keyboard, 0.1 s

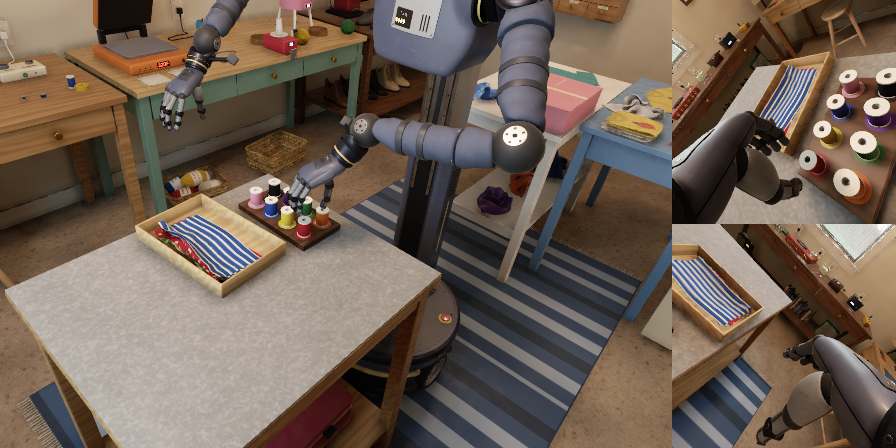R -364 573 1218, -4 100 -8, -46 -9 -88, 96, tips 15 -12 123, 21 101 126, 4 106 125, -13 106 121, -27 101 104. L -15 628 933, -5 100 -1, 97 5 23, 47, tips 15 -16 125, 21 -78 125, 4 -78 126, -13 -78 122, -27 -80 109. Base. Camera 1525, 4 59 81, 100 -7 0

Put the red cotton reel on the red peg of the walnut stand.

L> d9 r8 s8 z3 thumb 0 4 0 index 0 -3 0 middle 0 -4 0 ring 0 -4 0 little 0 -4 0
